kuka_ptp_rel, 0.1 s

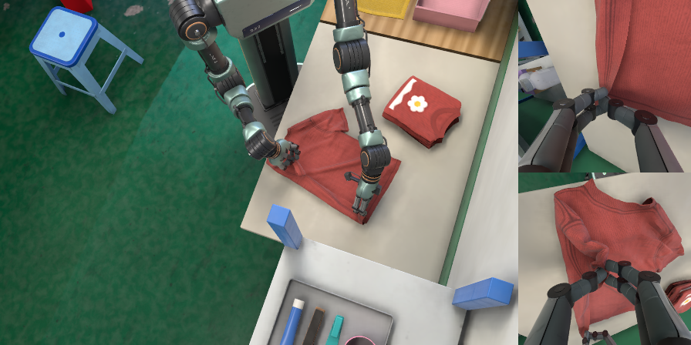R joints 5 -4 108 18 -110 -117, 440 -138 76, 3 35 -93, -57 77 27, 0, tips 0 -5 143, 12 7 145, -12 6 145. L joints 47 -16 32 8 -54 -55, 705 -17 48, 38 -37 -85, -38 77 -51, 0, tips 0 0 142, 12 -4 146, -12 0 144. Torso joints 745. Base. Camera 1005 -243 1695, -33 -1 -94, 42 89 -16

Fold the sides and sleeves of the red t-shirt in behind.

R: PTP_REL {A1 -0.14, A2 -0.20, A3 -0.04, A4 0.12, A5 0.00, A6 0.08}
L: PTP_REL {A1 -0.67, A2 0.06, A3 1.16, A4 -0.07, A5 -0.53, A6 -0.09}
